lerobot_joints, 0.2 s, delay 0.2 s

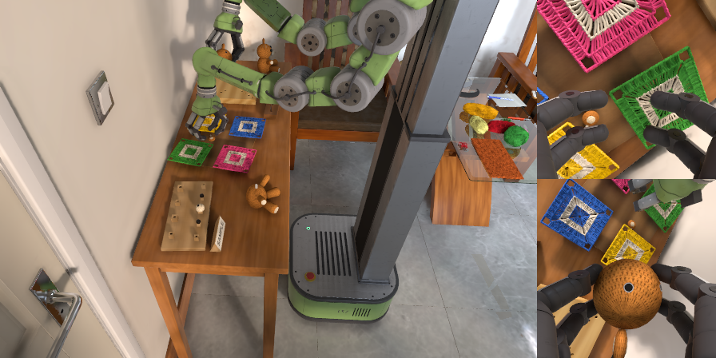R joints 18 -12 67 70 132 164 71, 504 -229 1027, 18 35 -92, 83 45 34, 43, tips 19 -29 145, 18 30 145, -18 31 145, -18 -30 145. L joints -30 15 41 38 133 116 37, 541 -23 855, 6 13 -99, 68 72 13, 36, tips 19 28 131, 18 -24 131, -18 -25 131, -18 25 131. Torso joints 758. Base. Camera 301 984 1643, 2 -72 -70, -100 -5 2
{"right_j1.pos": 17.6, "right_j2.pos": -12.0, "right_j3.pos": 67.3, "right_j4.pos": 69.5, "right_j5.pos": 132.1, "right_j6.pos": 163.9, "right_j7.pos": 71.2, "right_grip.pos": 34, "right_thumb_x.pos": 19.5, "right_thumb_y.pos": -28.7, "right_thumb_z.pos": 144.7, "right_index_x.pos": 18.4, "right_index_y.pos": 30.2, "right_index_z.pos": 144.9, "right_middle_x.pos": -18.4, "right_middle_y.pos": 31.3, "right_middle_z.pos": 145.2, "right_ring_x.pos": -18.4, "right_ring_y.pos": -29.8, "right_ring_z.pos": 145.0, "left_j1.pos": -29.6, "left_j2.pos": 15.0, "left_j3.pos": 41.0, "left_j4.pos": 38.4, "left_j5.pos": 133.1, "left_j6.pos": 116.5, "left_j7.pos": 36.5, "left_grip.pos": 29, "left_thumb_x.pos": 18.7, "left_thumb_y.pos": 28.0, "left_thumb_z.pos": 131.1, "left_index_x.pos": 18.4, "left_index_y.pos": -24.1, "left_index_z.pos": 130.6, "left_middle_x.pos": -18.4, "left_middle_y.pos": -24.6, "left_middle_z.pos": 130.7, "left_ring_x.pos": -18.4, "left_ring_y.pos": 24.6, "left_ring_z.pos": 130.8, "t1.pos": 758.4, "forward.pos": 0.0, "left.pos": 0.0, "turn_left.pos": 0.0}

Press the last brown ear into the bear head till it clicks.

{"right_j1.pos": 17.6, "right_j2.pos": -12.0, "right_j3.pos": 67.4, "right_j4.pos": 69.5, "right_j5.pos": 132.1, "right_j6.pos": 163.9, "right_j7.pos": 71.1, "right_grip.pos": 22, "right_thumb_x.pos": 17.6, "right_thumb_y.pos": 13.6, "right_thumb_z.pos": 124.5, "right_index_x.pos": 20.4, "right_index_y.pos": -28.6, "right_index_z.pos": 107.9, "right_middle_x.pos": -17.4, "right_middle_y.pos": -28.6, "right_middle_z.pos": 99.3, "right_ring_x.pos": -17.4, "right_ring_y.pos": 28.4, "right_ring_z.pos": 102.6, "left_j1.pos": -29.9, "left_j2.pos": 15.6, "left_j3.pos": 40.9, "left_j4.pos": 37.3, "left_j5.pos": 136.2, "left_j6.pos": 114.0, "left_j7.pos": 24.6, "left_grip.pos": 24, "left_thumb_x.pos": 18.7, "left_thumb_y.pos": 23.7, "left_thumb_z.pos": 130.7, "left_index_x.pos": 18.4, "left_index_y.pos": -23.2, "left_index_z.pos": 130.6, "left_middle_x.pos": -18.4, "left_middle_y.pos": -23.1, "left_middle_z.pos": 130.7, "left_ring_x.pos": -18.4, "left_ring_y.pos": 23.1, "left_ring_z.pos": 130.7, "t1.pos": 758.4, "forward.pos": 0.0, "left.pos": 0.0, "turn_left.pos": 0.0}
